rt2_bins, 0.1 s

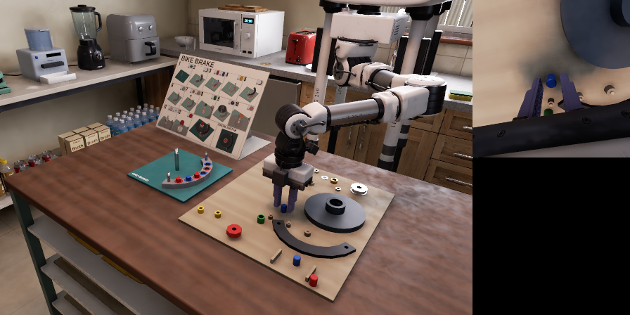R 783 54 31, 0 0 -100, 3 100 0, 27. Base. Camera 1441 361 536, -73 -51 -46, -58 81 2

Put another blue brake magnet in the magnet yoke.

0 128 128 128 128 128 128 255 128 128 128
